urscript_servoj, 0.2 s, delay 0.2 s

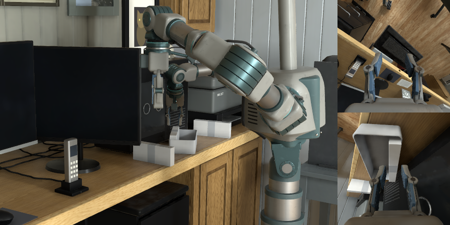R joints 125 76 -119 118 80 -98 123, 411 -451 949, 4 -33 -94, 99 12 0, 33. L joints 146 60 -109 110 -58 106 -118, 382 303 1161, 0 0 -100, -21 98 0, 50. Torso joints 302. Base. Camera 195 1702 1405, 11 -98 -19, -99 -11 1
servoj([2.1788, 1.3265, -2.0816, 2.0650, 1.3920, -1.7041, 2.1395]) # right
rq_move(167) # right
servoj([2.5482, 1.0523, -1.9007, 1.9158, -1.0116, 1.8562, -2.0547]) # left
rq_move(121) # left
set_torso([0.302])
set_base([0.000, 0.000, 0.0000])

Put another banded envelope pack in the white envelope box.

servoj([2.2015, 1.2521, -2.0905, 2.1584, 1.4408, -1.6266, 2.0146]) # right
servoj([2.5486, 1.0516, -1.9003, 1.9145, -1.0112, 1.8568, -2.0549]) # left
set_base([0.000, 0.000, -0.0003])
